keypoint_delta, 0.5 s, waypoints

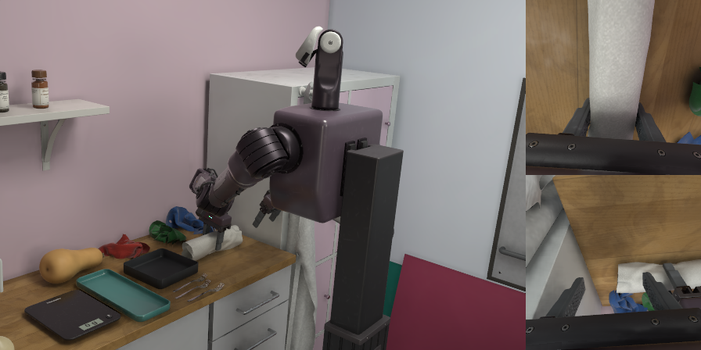R 47 705 1889, -38 87 32, -64 0 -77, 80. L -132 792 1870, -9 99 9, -76 -13 64, 53. Base. Camera 1708, 2 27 96, 100 -6 0

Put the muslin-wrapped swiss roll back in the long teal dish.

R500500500 L502489499501500498494500503 B500500500
